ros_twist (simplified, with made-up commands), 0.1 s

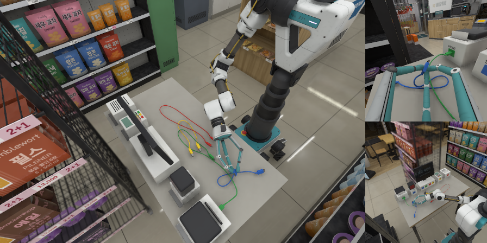R 532 203 67, 34 89 -30, 69 -45 -57, 3, tips 0 -12 198, 4 4 196, -4 4 196. Base. Camera 831 341 801, -30 -52 -80, -82 56 -6

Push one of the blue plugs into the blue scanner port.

twist: {linear: {x: 0.055, y: -0.053, z: 0.001}, angular: {x: 0.65, y: 0.72, z: -0.50}}
gripper: {position: 0.028}
thumb: {thumb_x: 0.000, thumb_y: 0.000, thumb_z: 0.000}
index: {index_x: 0.000, index_y: 0.000, index_z: 0.000}
middle: {middle_x: 0.000, middle_y: 0.000, middle_z: 0.000}
cmd_vel: {linear: {x: 0.000, y: 0.000}, angular: {z: 0.00}}
